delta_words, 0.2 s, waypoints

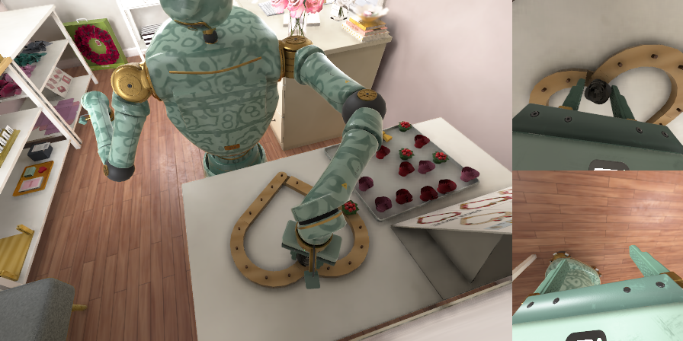R -658 700 809, -9 98 16, -50 -18 85, 110. L 83 578 201, 1 100 0, -92 0 38, 46. Base. Camera 1398, -5 77 64, 100 6 0

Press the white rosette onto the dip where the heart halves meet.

R near 1 tipaway 0 L right 1 down 5 tipaway 0 close 12 B500500500
